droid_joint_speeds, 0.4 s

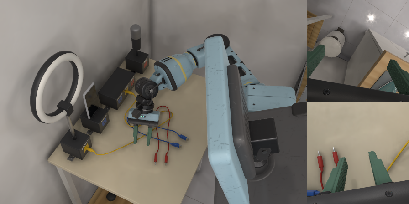R joints 110 67 -94 111 -66 58 -59, 454 -234 889, -1 59 -81, 100 3 1, 39. L joints 26 115 40 129 -46 100 -127, 289 321 1153, 0 0 -100, 0 100 0, 110. Torso joints 399. Base. Camera 286 466 2024, 11 -62 -78, -98 -17 0

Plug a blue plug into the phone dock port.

[-0.08, -0.10, 0.09, -0.13, 0.19, 0.74, -1.11, 0.62, 0.00, 0.00, 0.00, 0.00, 0.00, 0.00, 0.00, 0.00, 0.000, 0.000, 0.000, 0.000]
